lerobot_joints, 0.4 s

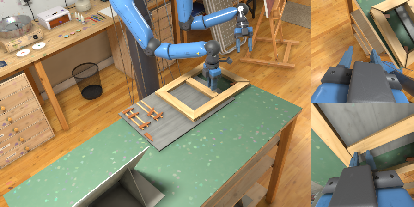R joints -29 22 82 0 -104 133, 505 25 64, 0 1 -100, -97 23 0, 24. L joints 44 -5 115 38 -99 -70, 419 354 95, 50 -36 -79, -58 -82 0, 55. Torso joints 722. Base. Camera 1387 -829 1028, -66 38 -65, 58 81 -11
{"right_j1.pos": -29.4, "right_j2.pos": 22.2, "right_j3.pos": 82.3, "right_j4.pos": 0.4, "right_j5.pos": -104.3, "right_j6.pos": 132.5, "right_grip.pos": 25, "left_j1.pos": 43.9, "left_j2.pos": -5.4, "left_j3.pos": 114.7, "left_j4.pos": 37.7, "left_j5.pos": -98.8, "left_j6.pos": -69.8, "left_grip.pos": 58, "t1.pos": 721.7, "forward.pos": 0.0, "left.pos": 0.0, "turn_left.pos": 0.0}

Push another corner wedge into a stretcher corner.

{"right_j1.pos": -17.9, "right_j2.pos": 13.5, "right_j3.pos": 94.9, "right_j4.pos": 0.4, "right_j5.pos": -108.3, "right_j6.pos": 116.0, "right_grip.pos": 25, "left_j1.pos": 43.8, "left_j2.pos": -5.4, "left_j3.pos": 114.7, "left_j4.pos": 37.6, "left_j5.pos": -98.7, "left_j6.pos": -69.7, "left_grip.pos": 58, "t1.pos": 721.7, "forward.pos": 0.0, "left.pos": 0.0, "turn_left.pos": 0.0}
